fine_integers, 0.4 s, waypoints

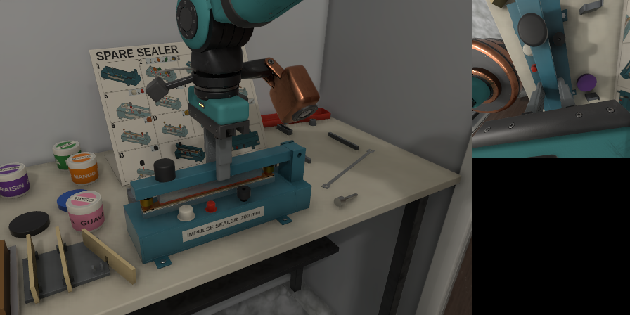R 540 201 103, 0 0 -100, 97 23 0, 26. Camera 33 313 379, 86 -24 -45, -27 -96 0
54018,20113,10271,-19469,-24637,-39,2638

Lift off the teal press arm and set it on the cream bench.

54019,20111,12771,-19345,-24687,-37,0
